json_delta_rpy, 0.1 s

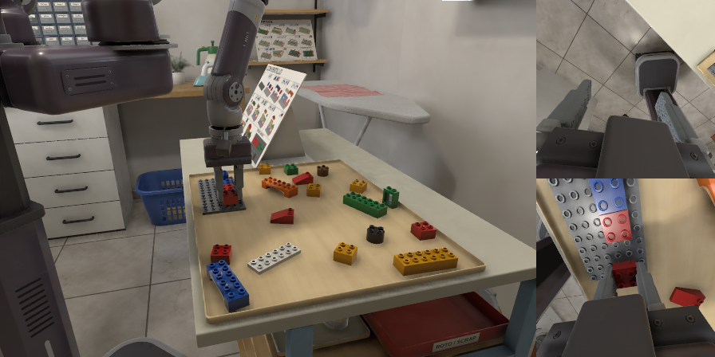R 231 -222 40, -1 1 -100, 70 -71 -1, 31. L 410 262 312, -1 0 -100, -27 -96 0, 94. Base. Camera -341 -677 362, 79 49 -37, 52 -85 -2

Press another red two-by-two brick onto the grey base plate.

{"right": {"position": {"x": -0.7, "y": -0.5, "z": -2.1}, "grip": 0.20}, "left": {"position": {"x": 0.0, "y": 0.3, "z": -0.1}}}
